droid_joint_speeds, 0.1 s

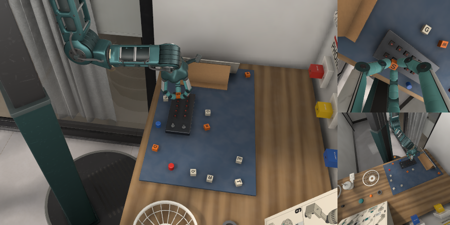R joints 42 -4 102 42 -95 85, 348 -137 72, 11 -5 -99, -58 -82 -2, 17, tips 0 -16 152, 15 9 152, -15 9 152. Torso joints 811. Base. Camera -122 -846 932, 34 57 -75, 85 -53 -1

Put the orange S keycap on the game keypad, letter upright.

[-0.04, 0.11, -0.28, -0.09, 0.07, 0.20, 0.98, 0.000, -0.010, -0.004, -0.007, 0.006, -0.009, 0.006, 0.007, -0.009, 0.000, 0.000, 0.000, 0.00]
